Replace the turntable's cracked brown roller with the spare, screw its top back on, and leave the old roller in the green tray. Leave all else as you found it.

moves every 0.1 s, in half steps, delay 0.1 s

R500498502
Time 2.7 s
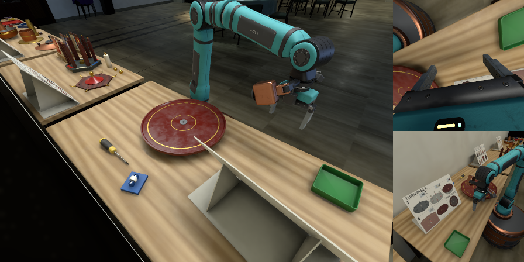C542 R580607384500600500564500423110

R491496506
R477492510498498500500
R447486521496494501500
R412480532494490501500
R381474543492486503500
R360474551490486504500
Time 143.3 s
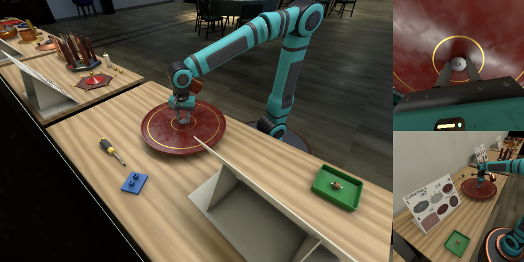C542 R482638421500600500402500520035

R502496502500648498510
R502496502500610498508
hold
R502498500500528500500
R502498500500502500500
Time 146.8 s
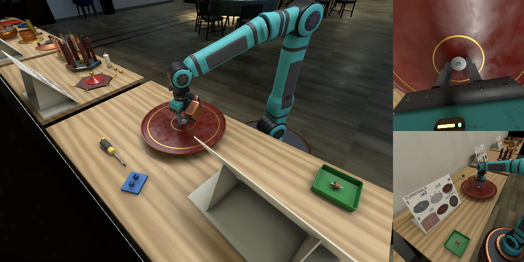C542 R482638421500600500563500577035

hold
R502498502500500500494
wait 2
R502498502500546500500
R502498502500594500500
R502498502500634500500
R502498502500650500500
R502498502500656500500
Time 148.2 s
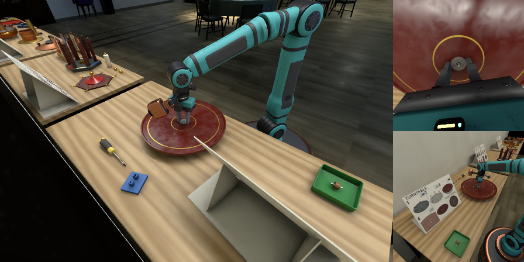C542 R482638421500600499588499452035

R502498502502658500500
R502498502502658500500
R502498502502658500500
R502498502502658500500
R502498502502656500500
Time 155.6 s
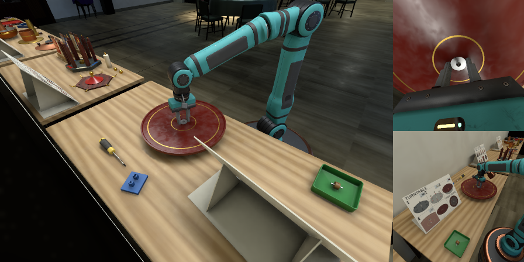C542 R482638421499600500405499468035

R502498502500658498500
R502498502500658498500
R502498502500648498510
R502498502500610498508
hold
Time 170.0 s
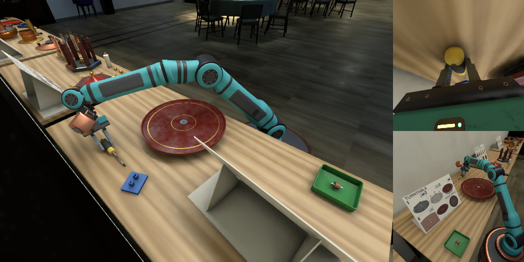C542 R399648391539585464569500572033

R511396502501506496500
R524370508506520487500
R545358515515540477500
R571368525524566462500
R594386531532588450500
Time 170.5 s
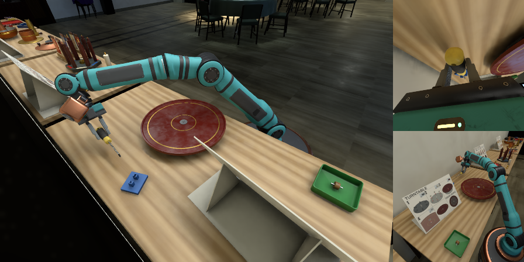C542 R401630392540584463575494566033

R607412537537602441500
R614428538540608437500
R616436540542608434500
R616440540542608432500
R616442542543606430500
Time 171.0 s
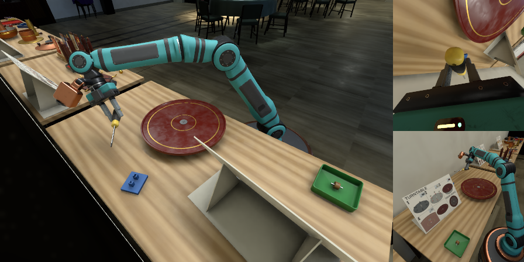C542 R420613398544578454588453505033

R616442540543606428500
R616442540543604426500
R616442540542602424500
R614442540542602422500
R614442540540600423500
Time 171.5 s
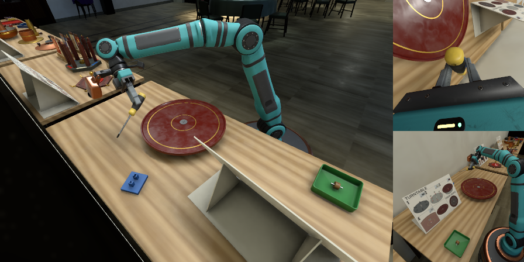C542 R442602406543570444537429440033

R614442540540598421500
R614442540538596419500
R614442538537596417500
R612446539535594415500
R608456539531590416500
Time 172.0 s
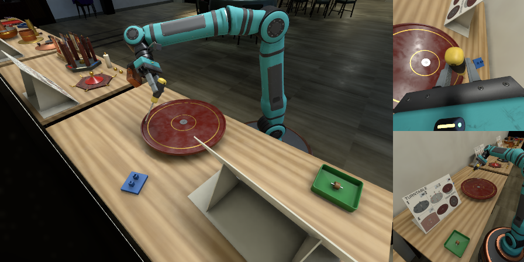C542 R463592413538564433454450426033

R599472537526582423500
R577498528520564438500
R556524519513544455500
R532544511508524474500
R515554506
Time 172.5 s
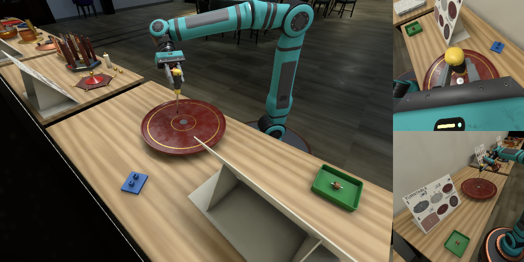C542 R480588419531558425409494458033

R509548503
R506536501
R504520499
hold
hold
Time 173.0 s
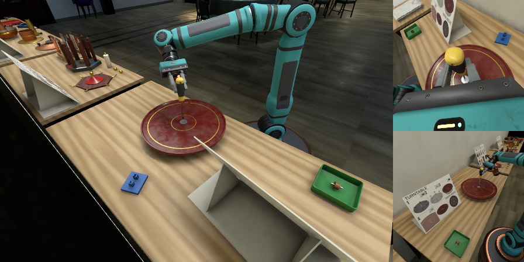C542 R482596420530558424407500463033

hold
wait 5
R504502499
R504508499
R504512499
R504514501
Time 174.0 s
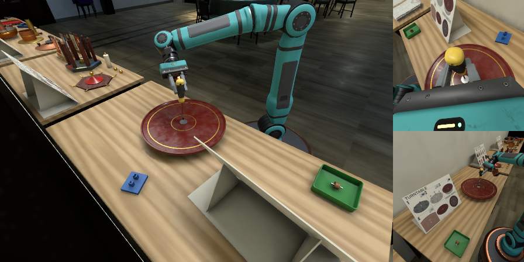C542 R482598420530558424407500463033

R504512501
R502510502
R502506500500506500500
R502504500500516500500
R502504500500528500500
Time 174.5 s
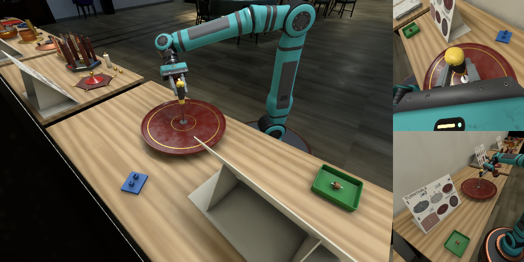C542 R482600420529558424407499464033

R502504498502540500500
R500504498502546500500
R500504498502550498500
R500502500502552498500
R500502500502554498500
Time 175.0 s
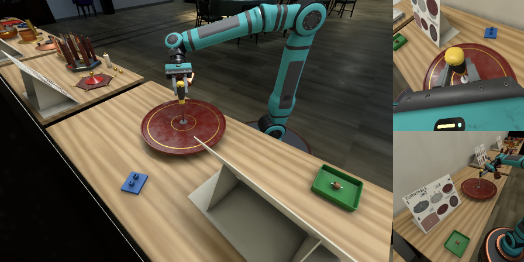C542 R482600420509557419401499488033

R500502500502556500500
R500502500500554500500
R500502502500546500500
R500502502500536500492
R500502502502524498500
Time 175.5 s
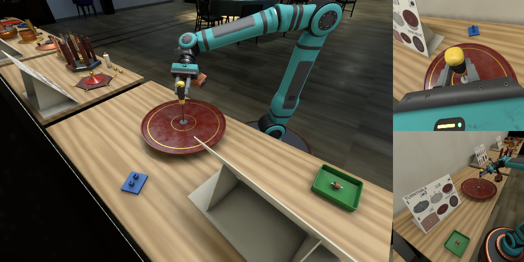C542 R481600419483557420402499520032

R500502502502516498500
hold
hold
hold
hold
hold
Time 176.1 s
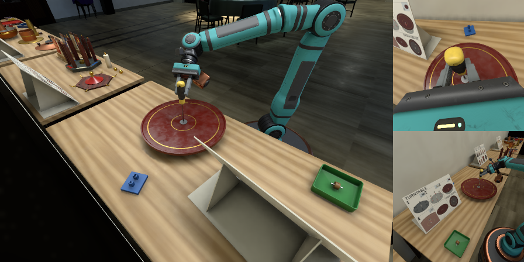C542 R481600420479558421403500526031

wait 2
R500486500
R500468500
R500432498500506502500
R498394498499502506500
R489382498505484517500
R470404489513464528500
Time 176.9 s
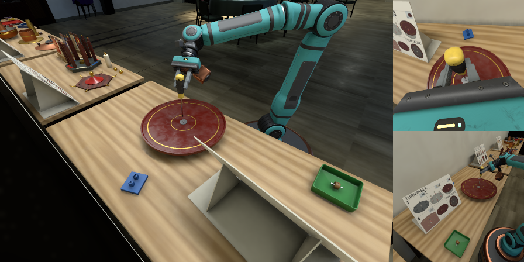C542 R481590420476558422404498528031

R446446478521440545500
R431486473526420559500
R420524468525408569500
R416546467524400573500
R413558465518396576500
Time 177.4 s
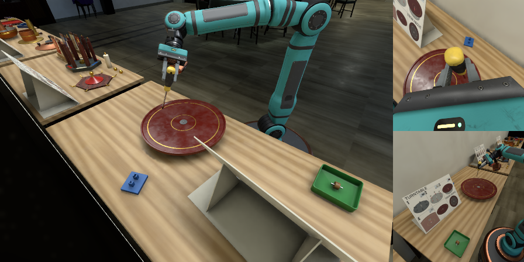C542 R470584415491565424408466482031

R414562467514394577500
R413562465510392573500
R413562465506390572500
R413562465501388571500
R412562468497388571500
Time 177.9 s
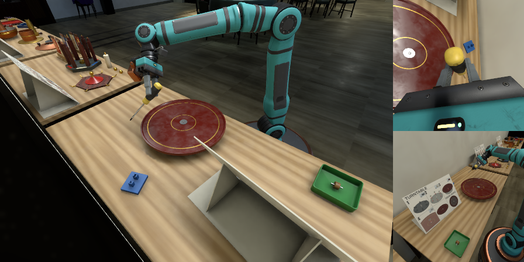C542 R452596409510572431467437429031

R412562468493386568500
R412562468488386567500
R412562468486386565500
R412562468482384562500
R412562468479384560500
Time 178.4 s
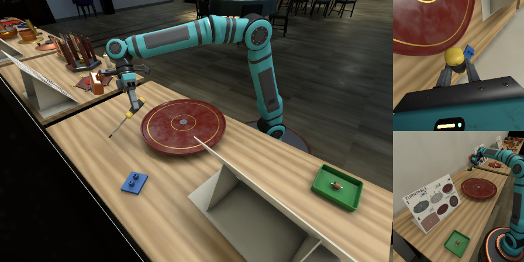C542 R435609403525577442551438440031

R410562468475384559500
R410562468472384555500
R410562468470382553500
R409562466470382551500
R410564468468382550500
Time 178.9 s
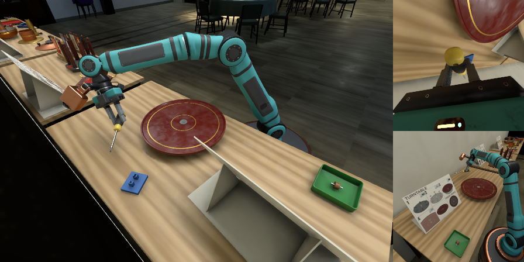C542 R417621397536581454593464509031

R414570469469388546500
R423578472470398539500
R440582477477422530500
R459582486483446519500
R479576493490470512500
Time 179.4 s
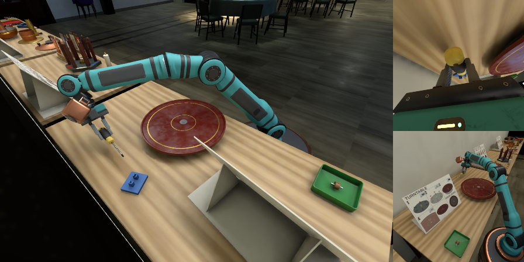C542 R401636392541584465570496571031

R491568497
R500554498
R502538500
hold
hold
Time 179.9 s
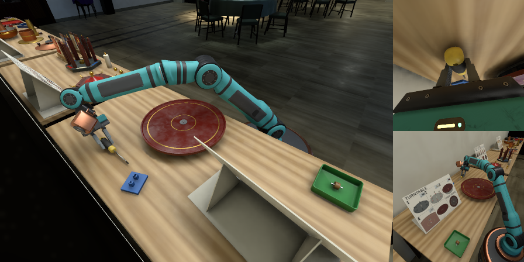C542 R399648391541585466564500577031

R502500502
R502498500500500500510
R502498500
hold
hold
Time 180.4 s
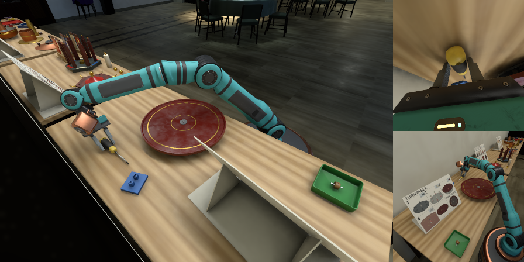C542 R399648391541585466564500577041

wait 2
R502462502502500502500
R502428502502500502540
R502396502505500505540
R502382502507500507534
R502382500508500511500
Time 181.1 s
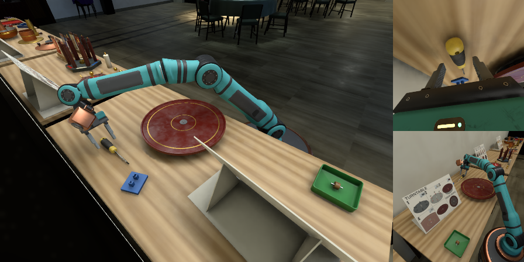C542 R399641392540585467564500577075

R500386500508500511500
R502406502508500509500
R502430502505500507500
R502458500
hold
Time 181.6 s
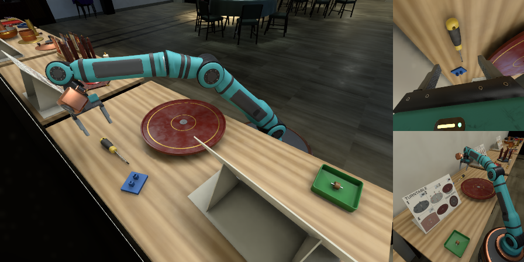C542 R399621392535589471564500577088

hold
hold
hold
hold
hold
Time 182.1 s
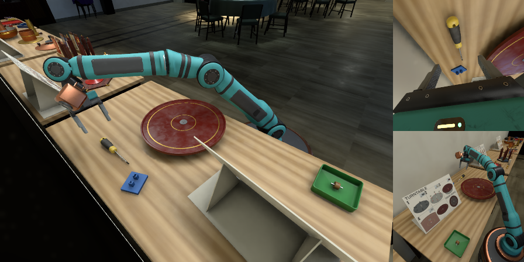C542 R399619392534590472564500577088

hold
hold
hold
hold
hold
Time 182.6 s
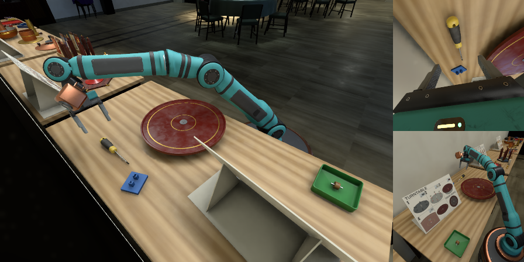C542 R399619392534590472564500577088

done
